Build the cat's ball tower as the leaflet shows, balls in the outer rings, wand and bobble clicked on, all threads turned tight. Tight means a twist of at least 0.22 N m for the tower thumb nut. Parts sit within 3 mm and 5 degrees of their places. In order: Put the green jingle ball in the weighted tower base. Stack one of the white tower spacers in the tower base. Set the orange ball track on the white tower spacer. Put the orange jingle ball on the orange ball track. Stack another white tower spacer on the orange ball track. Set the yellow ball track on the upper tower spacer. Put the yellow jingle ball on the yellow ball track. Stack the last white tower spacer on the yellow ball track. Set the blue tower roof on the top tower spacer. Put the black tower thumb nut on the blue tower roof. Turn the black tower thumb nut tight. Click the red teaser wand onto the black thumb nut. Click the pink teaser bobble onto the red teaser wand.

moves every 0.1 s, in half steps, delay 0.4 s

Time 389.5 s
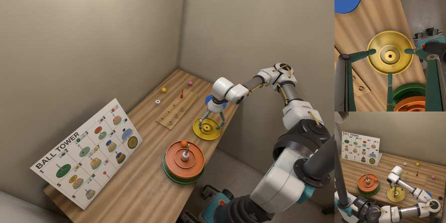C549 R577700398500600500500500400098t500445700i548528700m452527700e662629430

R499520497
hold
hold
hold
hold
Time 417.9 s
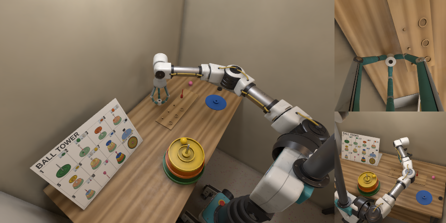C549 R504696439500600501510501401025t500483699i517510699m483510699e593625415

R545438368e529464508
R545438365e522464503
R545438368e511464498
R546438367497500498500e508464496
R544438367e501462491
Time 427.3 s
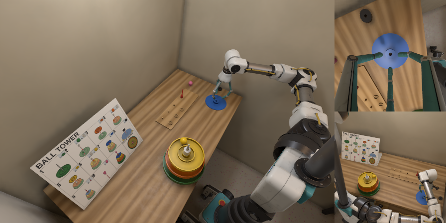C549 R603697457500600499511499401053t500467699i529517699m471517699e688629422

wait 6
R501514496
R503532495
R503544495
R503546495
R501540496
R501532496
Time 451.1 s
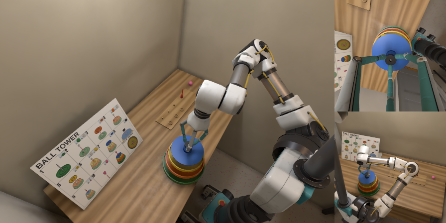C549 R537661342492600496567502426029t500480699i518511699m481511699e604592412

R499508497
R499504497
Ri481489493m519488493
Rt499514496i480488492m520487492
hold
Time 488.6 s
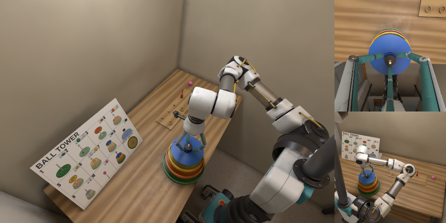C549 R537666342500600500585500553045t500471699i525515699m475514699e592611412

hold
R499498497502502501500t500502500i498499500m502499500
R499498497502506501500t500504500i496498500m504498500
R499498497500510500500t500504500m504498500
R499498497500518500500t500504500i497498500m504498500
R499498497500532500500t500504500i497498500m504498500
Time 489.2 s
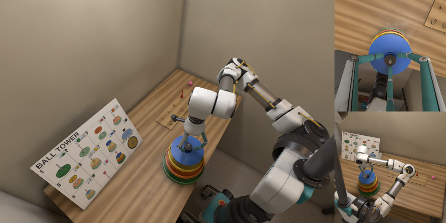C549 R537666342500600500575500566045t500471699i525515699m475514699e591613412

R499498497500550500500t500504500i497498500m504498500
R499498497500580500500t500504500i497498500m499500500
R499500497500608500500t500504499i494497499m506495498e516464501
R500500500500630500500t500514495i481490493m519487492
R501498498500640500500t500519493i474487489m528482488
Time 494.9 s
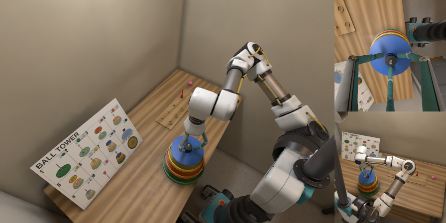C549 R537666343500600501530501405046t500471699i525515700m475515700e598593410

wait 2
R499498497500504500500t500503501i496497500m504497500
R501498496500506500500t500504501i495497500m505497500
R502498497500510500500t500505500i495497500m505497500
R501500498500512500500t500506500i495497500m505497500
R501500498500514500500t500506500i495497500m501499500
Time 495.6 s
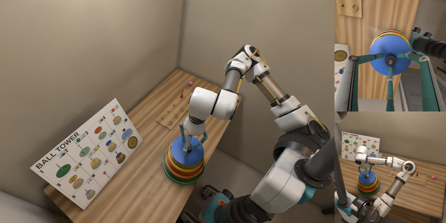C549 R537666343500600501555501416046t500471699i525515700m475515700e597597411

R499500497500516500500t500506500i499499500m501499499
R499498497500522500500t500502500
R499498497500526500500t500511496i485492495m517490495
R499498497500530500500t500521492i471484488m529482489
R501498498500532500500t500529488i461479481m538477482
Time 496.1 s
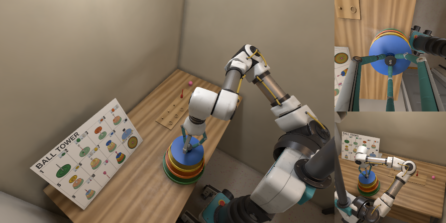C549 R537666343500600501549501413033t500479700i519511700m478513701e597597411

R501498498500532500500i461481481m537476482e508486498
R502498497502532501500m535475483
R502498497503532499500i460483482m534473483
R502498497500530500500i460485482
R502498497500526500500i458487482m531470483
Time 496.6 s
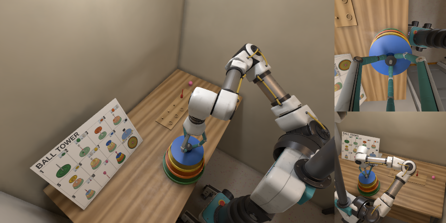C549 R537666343500600500534500406028t500482699i519509699m482514700e598595410

R504498498500520500500
R504498498500516500500i456490482m528468483
R499498497500496500500
Ri457492482m529465482
Ri457493482m529464482
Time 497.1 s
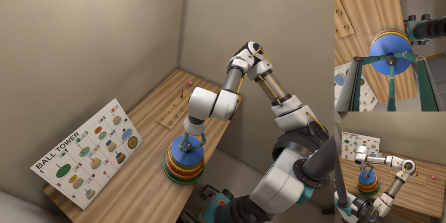C549 R537666343500600501516501401028t500482699i521506699m485516699e599593410

hold
Ri457493482m529463482
Rt500516494i473495491m519477491
R495496497t500503499i495499499m503496499
Rt500499500i501500500m500501500
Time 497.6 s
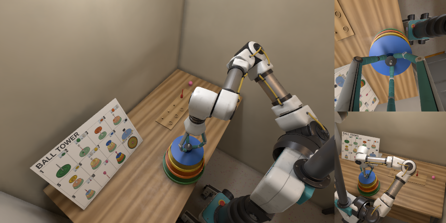C549 R537666343500600500513500401028t500482698i518506699m482516699e599593410

Rt500499500i501501500m499501500
R498494496t500499500i500501500m498500500
R499492494t500498500i500502500m497500500
R499484497t500492500i504506499m493501500
R500470500i504508499m495499500
R501460516m497498500
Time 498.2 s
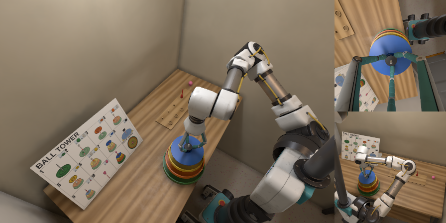C549 R537666343500600500513500401033t500480699i522507700m482518700e598593410

R504462544t500498501i501502501m499497500
R505474577i499500501
R506492604e564520544
R507506624i499500500e571530549
R506514631e572534547
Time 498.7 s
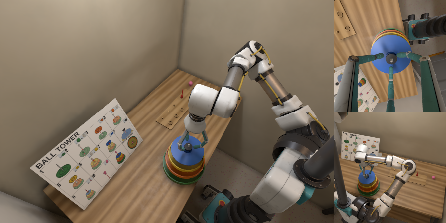C549 R537662343500600500513500401046t500472699i526515699m475517700e599591409

R507520634
R507522634
R507522637
R509522635
R507522637e555536526
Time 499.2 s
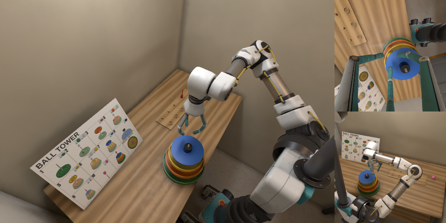C549 R538660363500600500513500401046t500471700i525515700m474515700e611595417

R509524635e550536523
R506522635e543530518
R507524634e537532516
R507524637e534530514
R506522635e526528511
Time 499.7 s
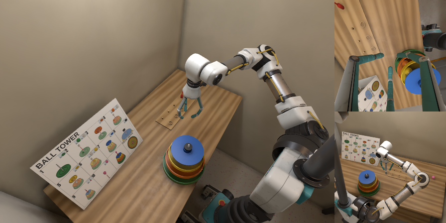C549 R539665391500600500513500401046t500471700i525515700m474515700e623603425

R509522635
R507522634
R507522637
R507522634
R508520629
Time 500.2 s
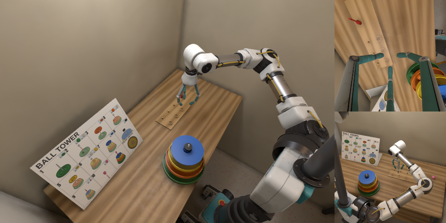C549 R540670418500600500513500401046t500471700i525515700m474515700e631609428

R507522617e483514500
R506522604
R504522588
R504522571
R503524551
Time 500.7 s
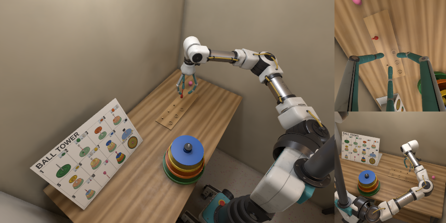C549 R542675445500600499513499401046t500471700i525515700m474515700e632614429

R502522533
hold
hold
R500500500
hold
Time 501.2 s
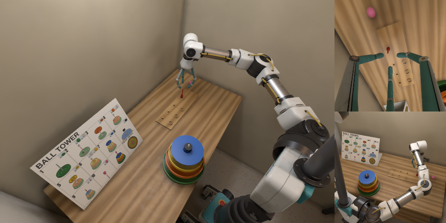C549 R543680463500600500513500401046t500471700i525515700m474515700e628616428

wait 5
R501496496
hold
R499494494
hold
hold
hold
hold
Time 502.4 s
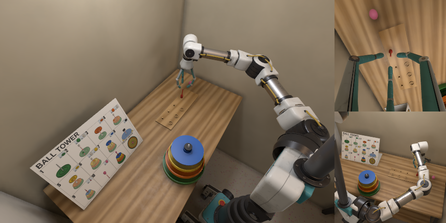C549 R543682466500600500513500401046t500471700i525515700m474515700e627618429

R501516496t500505500i495497500m504497500
R501536496t500506500m505497500
R502556497t500506500i495497500m505497500
R502566497t500504500i496498500m505497500
R499566497t500508498i490494497m509494497e501530503
R501562496t500501500i498499500m502499500
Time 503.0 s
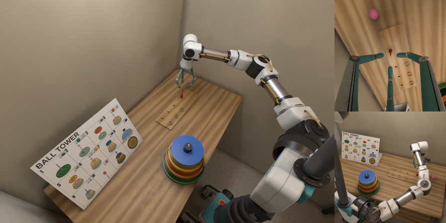C549 R542682466500600500513500401046t500471700i525515700m474515700e627618429

R499554497t500499500
R499544497i504502501
R499536497
R499526497
R501516496
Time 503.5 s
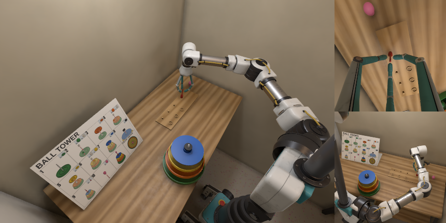C549 R543695465500600500513500401021t500482699i514508698m485508698e628623429

hold
hold
hold
hold
Rt500504500i496498500m505497500
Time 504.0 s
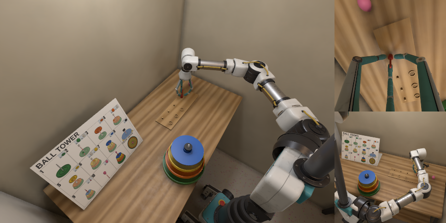C549 R543702465500600500513500401028t500479699i518510699m482510700e628627430

hold
Rt500504500i496498500m505497500
Rt500504500i496498500m505497500
Rt500504500i496498500m505497500
Rt500504500i496498500m505497500
Rt500504500i496497500m505497500
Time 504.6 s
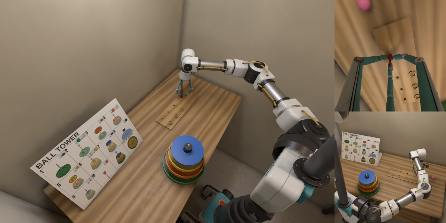C549 R543703465500600500513500401020t500483699i514508699m487508700e628627430

Rt500504500i496497500m505497500
Rt500504500i496497500m501499500
Rt500501500i499499500m502499499
Rt500506497i492495496m510494495
Ri491495496m511494495
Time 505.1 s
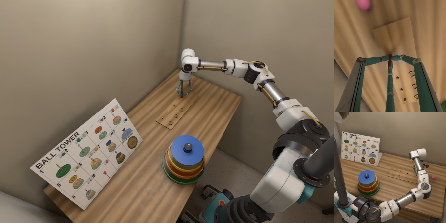C549 R543703465500600500513500401006t500489699i509505699m494504700e628627430

R499488497t500507498i491495496
R499468497i490494496m510494496
R499446484t500508498i489494496m511493496
R499428460500500500500t500509497i487493495m512493495
R499424428t500510496i486492494m514493494e514464500
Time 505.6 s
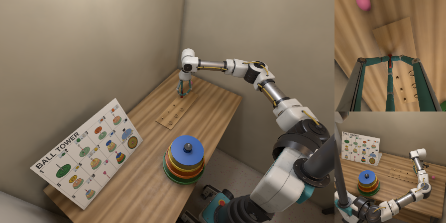C549 R543703465500600500513500401002t500491699i507504699m495503699e628627430

R496426400498500499500t500511496i484491493m515492494e517462500
R495434377e516464499
R493440366
R492444361496500499500t500511496i483490492m515491493
R494446357t500513495i481489491m517490491
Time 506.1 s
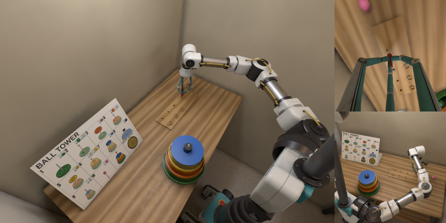C549 R542692459500600500513500401001t500492699i507504699m496502699e630623430

R494446357t500514495i480488490m518489491
R494446357t500515494i479487489m520489490e490468493
R493446359i478487489e482462490
R493446359496500499500
R493446359
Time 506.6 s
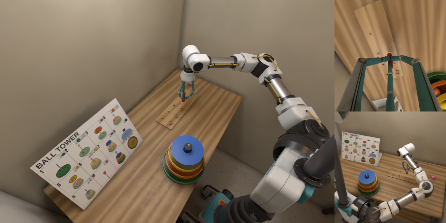C549 R541682436500600499513499401001t500492699i507504699m497502699e633616429

R495446360
R493446359
R494446357e457456478
R494448357497500498500
R494446357
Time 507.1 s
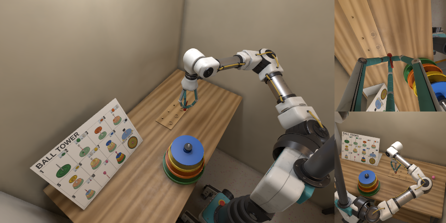C549 R539670405500600498513498401000t500493699i507505699m497502699e629609427

R493448359496500499500
R493448359i480486489e446454462
R494450365e448452459
R496454373e449454457
R495460387498500499500e452458457
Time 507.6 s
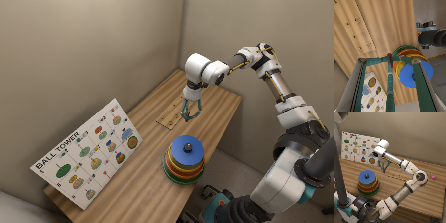C549 R538660378501600497513497401000t500493698i507505699m497502699e619600422

R496470400
R497482417497500498500
R497496437
R498502457
hold
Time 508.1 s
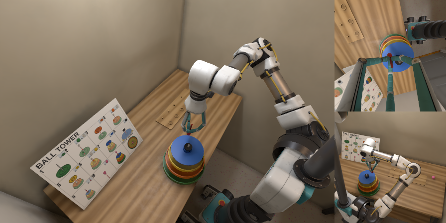C549 R537651353500600496513496401000t500492699i507504699m497502699e608590414

R501502488499500502500
hold
hold
R499498497
hold
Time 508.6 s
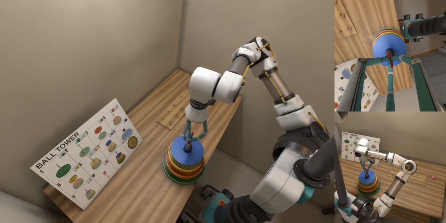C549 R537650343501600495513494401000t500492699i507504699m497502699e602587409

Rm518489491
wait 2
R498500496498500499500
R495504494496500495500i479485489
R493506493495500494500
R493506493
R496506495
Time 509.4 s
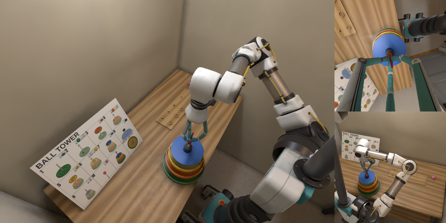C549 R537651342500600494513494401000t500492699i507504699m497502699e602587409

R499506494498500499500
R501506496
R499508497
R499508497
R499508497
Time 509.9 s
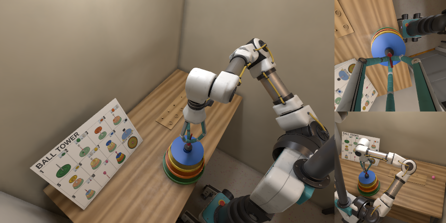C549 R536652342503600492513491401000t500492699i507504699m497502699e600589409

R499508497
R499510497
R499514497
R499510497
Rt501510496i485489492m510493495
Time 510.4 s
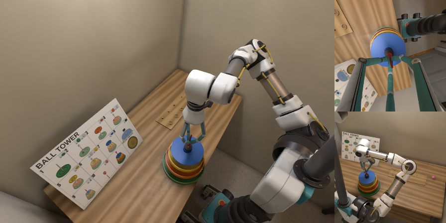C549 R536653342504600491513491401000t500492699i507504699m497502699e600590409

R499504497t501510497i484488492m511492495
Rt501512496i482487491m513491494
Rt501514495i480485490m516490492
Rt501515494i479485489m517489491
Rt501515494
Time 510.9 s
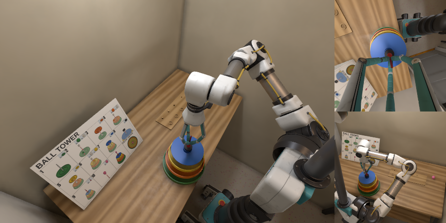C549 R536655342503600491513491401000t500492698i507504699m497502699e600591410

Rt501515494
R499504497t501518493i475482486m521486489
R499510497t501528487i463475476m533480479
R499514497t501530486i461474475m535478478
R499520497t500530485i461478476m538478475
R499524497t500525489i467481482m532481481e503510507
Rt500519492i473484486m526484485e501510506
Rt500514495i479488491m519488490
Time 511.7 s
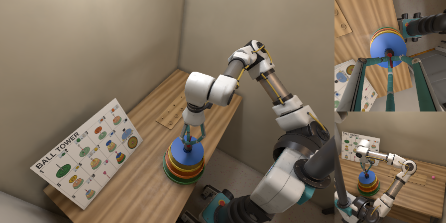C549 R536655342503600491513491401000t500492698i507504699m497502699e600591410

R498522496t500508498i486492495m513492494
Rt500504499i491494497m508494497
hold
hold
R501516496
R499512497
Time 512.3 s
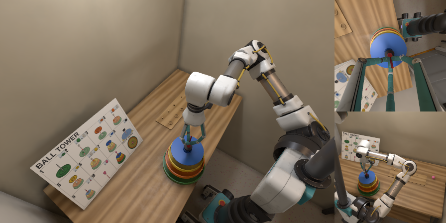C549 R536656342503600491513491401000t500493698i508505699m498503699e600591410

R499506497
R501502496
hold
R501502496
hold
Rt500507498i489494496m508494496
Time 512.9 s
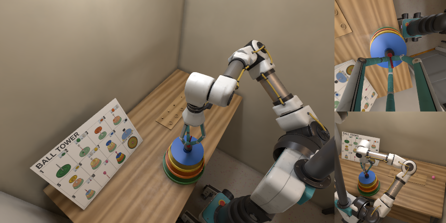C549 R536656342503600491513491401001t500492698i509505699m498503699e600591410

R499502497t500508498i488493496m510494496
Rt500509498i486492495m511493495
Rt500507498i489494496m509494496
Rt500502499i496498499m503498499
R499500497t500499500i501500500m499500500
Rt500498500m499501500
Rt500498500i502501500m498501500
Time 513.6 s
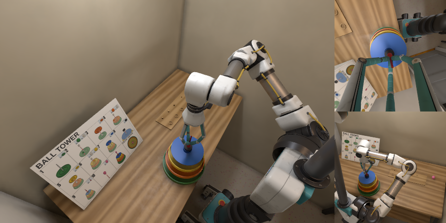C549 R536656342503600491513491401001t500492698i508505700m498502699e600591410

R501496496t500497500i502501500m498501500
R499490497t500494500i505503500m493503500
R502474501t500488501i509505500m486507500
R502460511t500484501i513507500m483509500
R507464539502500501500t500487500i511506499m486508500e531492514
R511478571t500494500i506504500e547502527
R517500602t500498500m496502500e562520543
R522518622503500499500e570534551
R523530632
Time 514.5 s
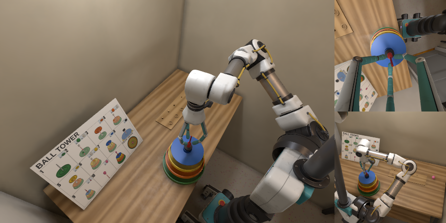C549 R536653342503600491513491401030t500477699i519511700m483510699e601590409

R523534635504500501500
R525538636
R525538636
R524538638504500501500e574546537
R524538638e572540530
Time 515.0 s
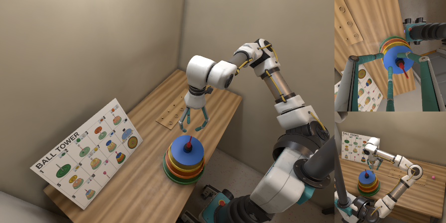C549 R539652362503600492513491401046t500471699i525515700m475515699e612593417

R524538638
R523536635504500501500
R523538635
R523538635
R524538638504500501500e545532512
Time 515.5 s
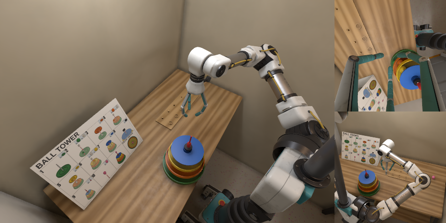C549 R543660387503600493513493401046t500471699i525515700m474515699e627603425

R524538638
R525538636504500501500
R525538636504500501500
R524538638
R524538638504500501500
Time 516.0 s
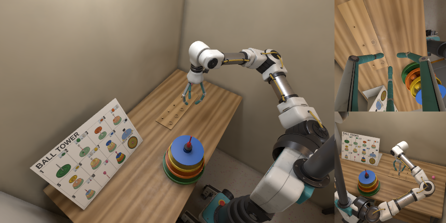C549 R548668417502600494513494401046t500471699i525515700m474515699e637611429

R524536638e501524503
R523538635505500503500e492522504
R525536636e483520503
R525536636e473520501
R525536636504500501500e458520498
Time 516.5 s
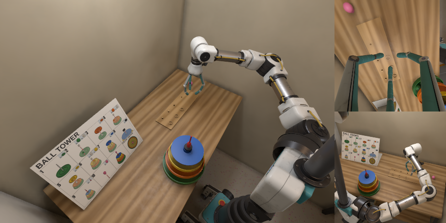C549 R553676445502600496513496401046t500471699i525515700m474515699e641616430

R523536632e443522495
R521536624506500499500e434520490
R519534613
R516532596504500501500
R514530578504500501500
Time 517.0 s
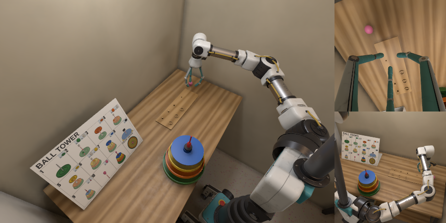C549 R557684473500600497513497401046t500471699i525515700m474515699e637620430

R512530557
R511528537504500501500
R506520519
hold
hold
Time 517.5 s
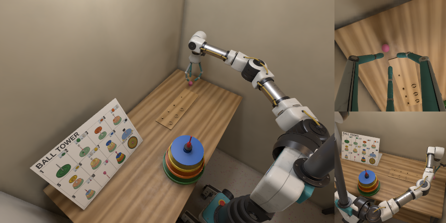C549 R561691496500600498513498401046t500471699i525515700m474515699e623623428

hold
hold
hold
hold
hold
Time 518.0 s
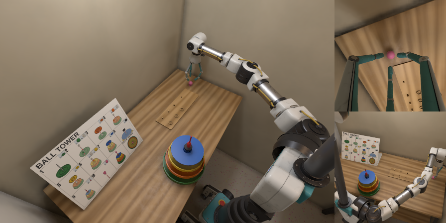C549 R562695502500600500513500401046t500471699i525515700m474515699e617626427

hold
R501496491
hold
hold
R503496492
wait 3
R505510493
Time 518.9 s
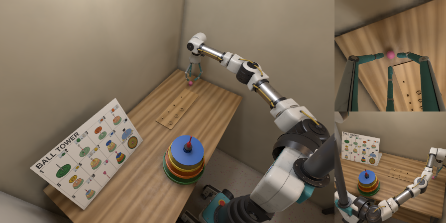C549 R562695502500600500513500401046t500471699i525515700m474515699e618626427

R505524493
R505536493
R503538495
R502534494
R503530492
R502526494
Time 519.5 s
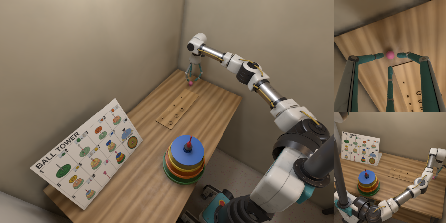C549 R562696501500600500513500401046t500471699i525515700m474515699e619626427

R502520494
hold
hold
hold
hold
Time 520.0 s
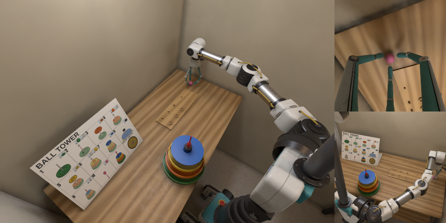C549 R562704501500600500513500401046t500471699i525515700m474515699e620630428

Rt500502500i497498500m502499500
Rt500505500i495497500m504497500
Ri495497500
Rt500505500i495497500m504498500
Rt500504500i495497500m504498500
Rt500504500i495497500m504498500
